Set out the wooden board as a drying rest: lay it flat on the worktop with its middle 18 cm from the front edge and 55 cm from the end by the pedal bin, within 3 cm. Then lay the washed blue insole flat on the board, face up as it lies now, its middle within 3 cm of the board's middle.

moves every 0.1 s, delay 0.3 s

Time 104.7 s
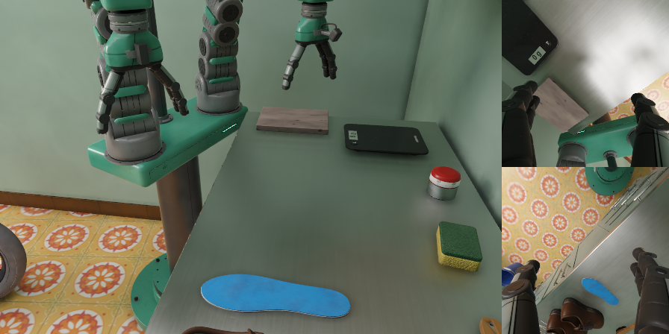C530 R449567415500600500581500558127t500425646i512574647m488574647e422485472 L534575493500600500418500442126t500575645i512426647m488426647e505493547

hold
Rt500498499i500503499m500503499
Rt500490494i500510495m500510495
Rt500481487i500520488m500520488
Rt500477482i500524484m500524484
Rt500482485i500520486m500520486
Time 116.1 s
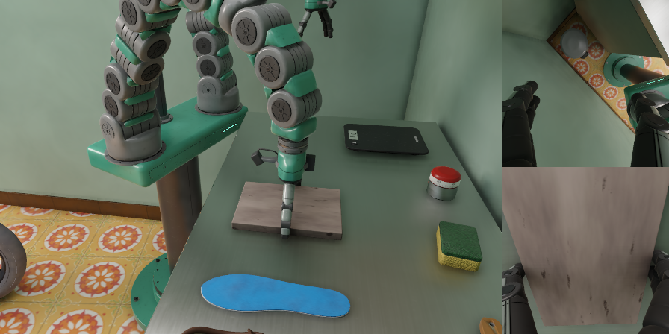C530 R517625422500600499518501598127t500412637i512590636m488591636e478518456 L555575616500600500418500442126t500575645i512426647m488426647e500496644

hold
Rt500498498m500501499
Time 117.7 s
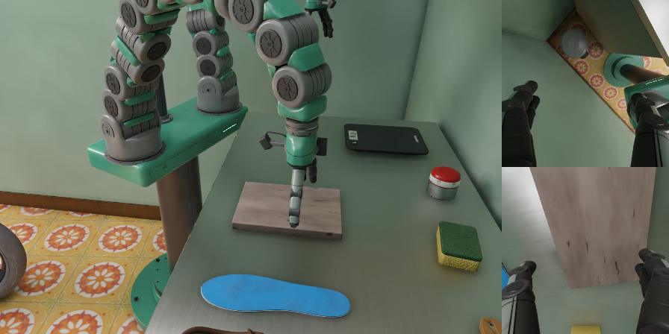C530 R525611410508600497534500594127t500425645i512577645m488575646e477516451 L555575616500600500418500442126t500575645i512426647m488426647e499496644

R524501461497516492500t500503500i500488500m500489500
R523501461497516492500t500507500i500489500m500496500
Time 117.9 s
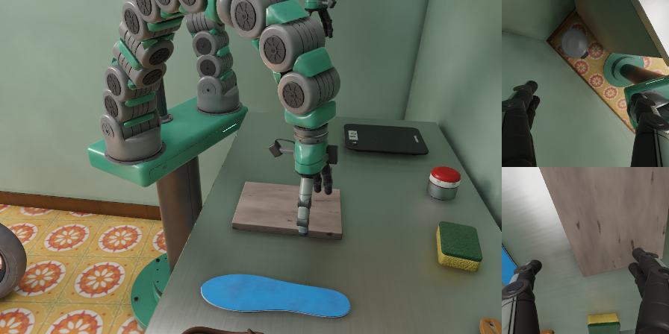C530 R530611402513599495545499589123t500429645i512569647m488567647e479519447 L555575616500600500418500442126t500575645i512426647m488426647e499496644

R524500461496515492500t500511500i500495500m500496500
R523501462497515492500t500511500i500497500m500497500
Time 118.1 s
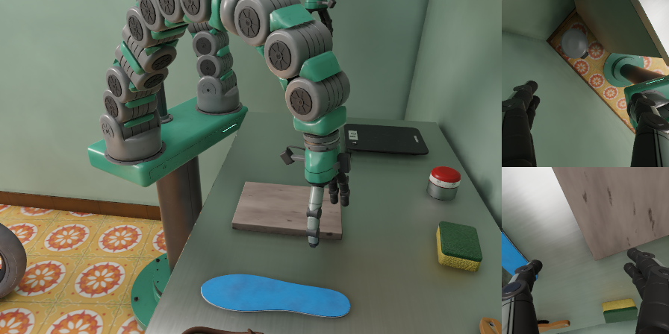C530 R535611394517598492555497583115t500430645i512562647m488560647e481523442 L555575616500600500418500442126t500575645i512426647m488426647e499496644

R522501464497514492500t500501501i500497500
R521507467497511493500t500509502i500488501m500489501
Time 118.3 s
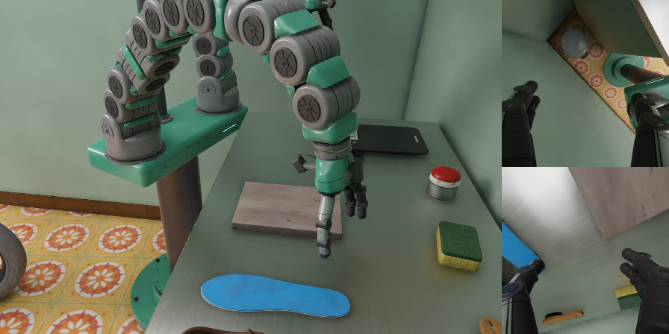C530 R540611385521597488564496577105t500436646i512557647m488559647e483527438 L555575616500600500418500442126t500575645i512426647m488426647e499496644

R518513471498508495500t500501500i500499500m500499500
R513513479t500502499
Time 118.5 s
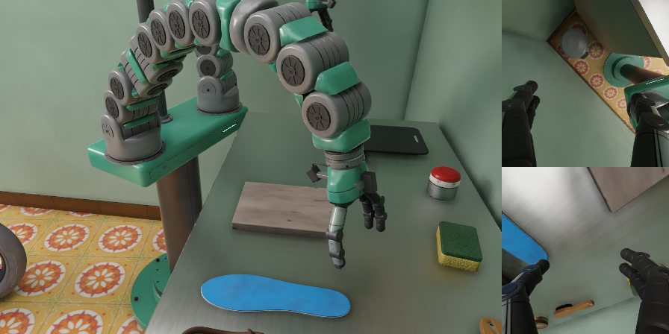C530 R545611377525596484572493569099t500441646i512556647m488556647e486532434 L555575616500600500418500442126t500575645i512426647m488426647e499496644

R508513488499502499500t500500498
R504505495
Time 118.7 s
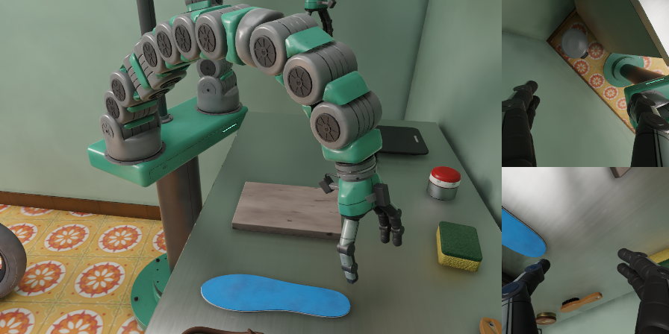C530 R549613371527594481575491565090t500444647i512550647m488551647e489537431 L555575616500600500418500442126t500575645i512426647m488426647e499496644

hold
Ri500501500m500501500
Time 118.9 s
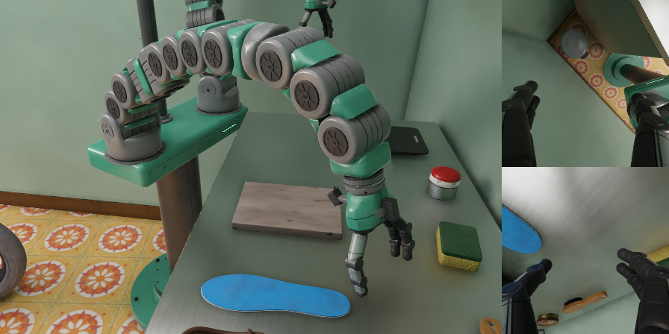C530 R551616368527594481576491564094t500443646i512554647m488554647e491541429 L555575616500600500418500442126t500575645i512426647m488426647e499496644

hold
R500502500
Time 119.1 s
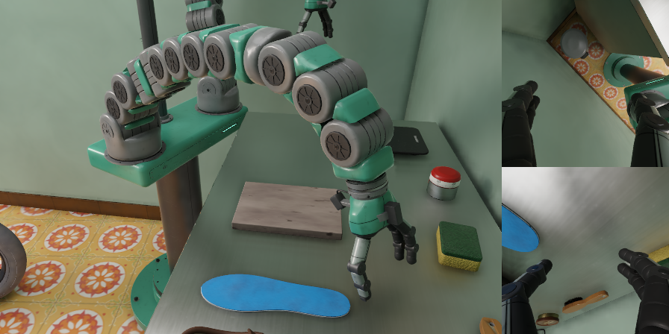C530 R551616368527594480577491564094t500444645i512554647m488555647e491542429 L555575616500600500418500442126t500575645i512426647m488426647e500496644

R499506499
R498511499
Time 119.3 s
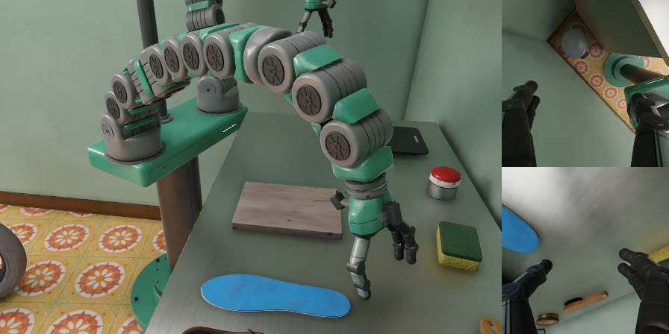C530 R551617368528594480577491564094t500444645i512555647m488555647e491542429 L555575616500600500418500442126t500575645i512426647m488426647e500496644

R499513499
R499511500
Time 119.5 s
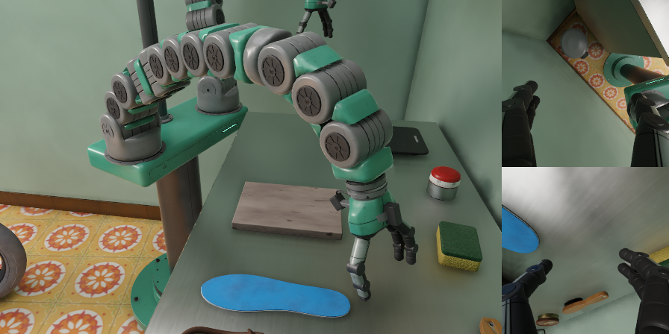C530 R551618368527594480577491564094t500444645i512555647m488555647e491542429 L555575616500600500418500442126t500575645i512426647m488426647e500496644

R496507501
R491503502
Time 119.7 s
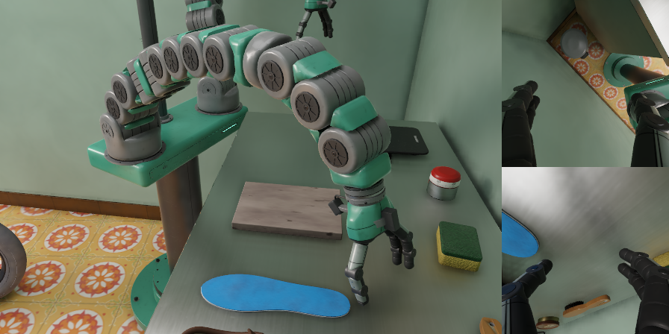C530 R551620367528594480577491564094t500444645i512555647m488555647e491543428 L555575616500600500418500442126t500575645i512426647m488426647e500496644

R483503503t500499501
R476502505t500498501
